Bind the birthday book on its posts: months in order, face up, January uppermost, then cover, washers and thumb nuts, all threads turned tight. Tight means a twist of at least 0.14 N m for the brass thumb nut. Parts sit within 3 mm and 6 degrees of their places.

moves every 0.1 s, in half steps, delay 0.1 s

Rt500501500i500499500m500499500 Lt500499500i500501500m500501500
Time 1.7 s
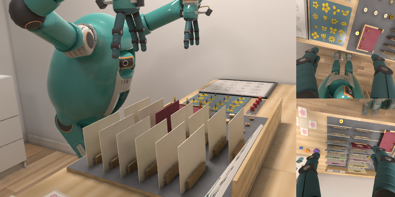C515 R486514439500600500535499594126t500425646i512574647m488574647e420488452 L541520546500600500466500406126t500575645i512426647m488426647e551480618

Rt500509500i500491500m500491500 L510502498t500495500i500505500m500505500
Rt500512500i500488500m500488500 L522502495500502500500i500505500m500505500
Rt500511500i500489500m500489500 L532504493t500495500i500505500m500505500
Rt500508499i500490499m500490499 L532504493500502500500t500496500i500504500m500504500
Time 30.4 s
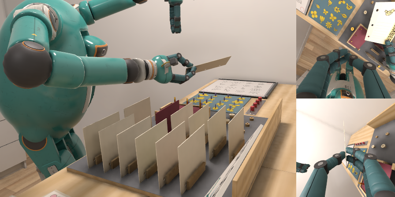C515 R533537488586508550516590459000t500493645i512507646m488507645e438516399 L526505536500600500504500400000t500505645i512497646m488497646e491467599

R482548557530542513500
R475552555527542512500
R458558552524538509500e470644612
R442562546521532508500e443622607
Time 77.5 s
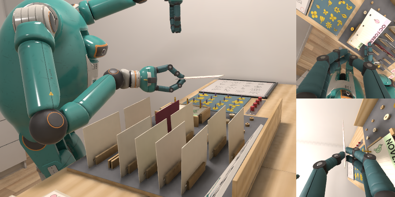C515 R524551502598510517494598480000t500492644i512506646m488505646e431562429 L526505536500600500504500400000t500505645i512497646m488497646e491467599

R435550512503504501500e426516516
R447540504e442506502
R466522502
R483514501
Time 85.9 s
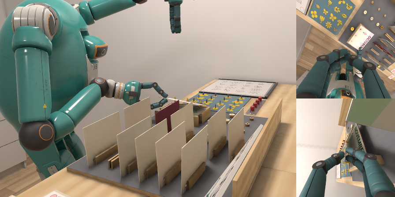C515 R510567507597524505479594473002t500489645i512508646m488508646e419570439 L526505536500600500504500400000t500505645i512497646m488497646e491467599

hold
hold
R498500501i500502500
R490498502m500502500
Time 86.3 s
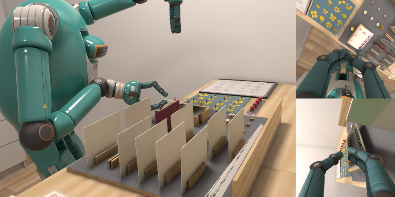C515 R510567507597524505479594473011t500485645i512514646m488513646e419570439 L526505536500600500504500400000t500505645i512497646m488497646e491467599

R477496504i500501500
R469496505
R467496504
R473498503
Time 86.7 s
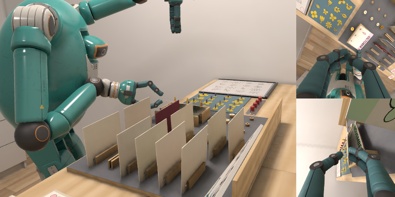C515 R505566508597524506479594473013t500485645i512514646m488515646e416570440 L526505536500600500504500400000t500505645i512497646m488497646e491467599

R487494501t500499500i500501500
R509488496
R533478490
R556468483e559492491
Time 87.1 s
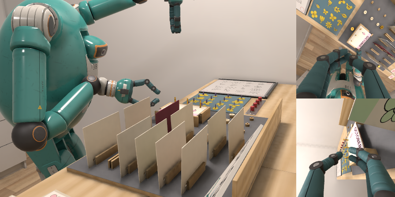C515 R505564507597524505479594473014t500484645i512515646m488515646e414570440 L526505536500600500504500400000t500505645i512497646m488497646e491467599

R573458482e578488489
R584452482499500498500
R582446474498498495500
R564436451494492487500
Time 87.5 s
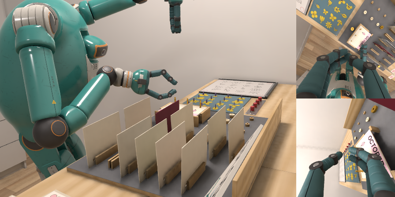C515 R521555503597522506480594472014t500484645i512515646m488515646e429568438 L526505536500600500504500400000t500505645i512497646m488497646e491467599

R545432429488488479500
R525432414483482472500
R510442410476476471500
R500462417470470476500
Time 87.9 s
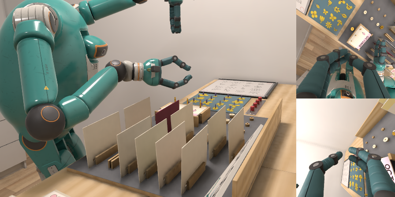C515 R530538484598505517503591459014t500484645i512515646m488515646e431549414 L526505536500600500504500400000t500505645i512497646m488497646e491467599

R493480426464468483500
R489492437461466487500
R488498444460466489500e452400452
R486504449459466492500e456424470
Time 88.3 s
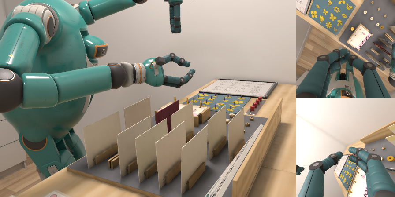C515 R528535472592502538523577441014t500484645i512515646m488515646e421529400 L526505536500600500504500400000t500505645i512497646m488497646e491467599

R486508454457466493500e457460487
R484512455458468495500e461484496
R484514455459468497500e471496500
R484514455459468497500e483500501
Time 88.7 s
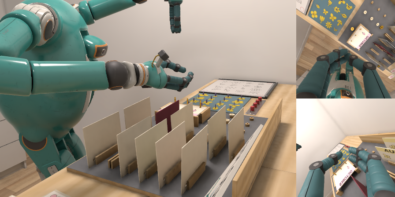C515 R525537462581514557542554427014t500484645i512515646m488515646e412518396 L526506536500600500504500400000t500505645i512497646m488497646e491467599

R483510457458466495500e493494499
R483514457458466495500e503486497
R486510458458468495500e510474493
R486512458459468497500e516472493
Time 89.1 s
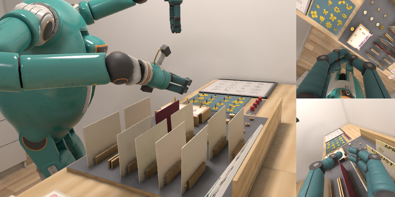C515 R521539452566532568562528427014t500484645i512515646m488515646e409517396 L526505536500600500504500400000t500505645i512497646m488497646e491467599

R486512458457468497500
R484512459456468496500
R485518463461470496500
R488532468468474497500
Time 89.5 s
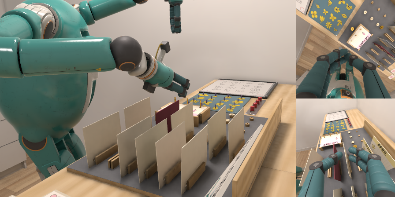C515 R517543443550553569579504439014t500484645i512515646m488515646e413510394 L526505536500600500504500400000t500505645i512497646m488497646e491467599

R492540477478482499500
R495540489488492499500
R499530498
R500514500
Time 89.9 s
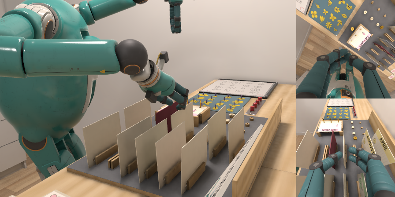C515 R515551439543561566586495448014t500484645i512515646m488515646e415509394 L526505536500600500504500400000t500505645i512497646m488497646e491467599

hold
hold
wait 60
R499512503
R499524503
